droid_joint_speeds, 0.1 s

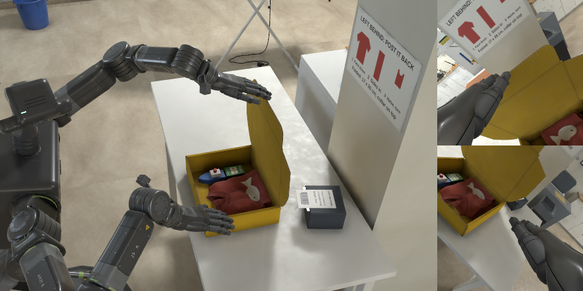R joints 128 77 -91 124 88 -78 37, 441 -291 187, 0 1 -100, 98 21 0, 30, tips 56 104 74, 27 144 97, 4 153 102, -18 145 98, -40 123 85. L joints 129 9 -85 63 74 -85 54, 639 5 338, 15 0 -99, -99 -1 -15, 29, tips 56 -104 74, 27 -144 96, 4 -153 102, -18 -145 97, -40 -122 86. Torso joints 174. Base. Camera 311 -1066 1187, 19 73 -66, 97 -25 0

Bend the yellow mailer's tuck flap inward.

[0.00, 0.00, 0.00, 0.00, 0.00, 0.00, 0.00, 0.69, 0.000, 0.000, 0.000, 0.000, 0.000, 0.000, 0.000, 0.000, 0.000, 0.000, 0.000, 0.000, 0.000, 0.000, 0.000, -0.01, 0.08, 0.01, 0.20, -0.01, -0.04, 0.12, 0.69, 0.000, 0.000, 0.000, 0.000, 0.000, 0.000, 0.000, 0.000, 0.000, 0.000, 0.000, 0.000, 0.000, 0.000, 0.000, 0.000, 0.000, 0.000, 0.00]
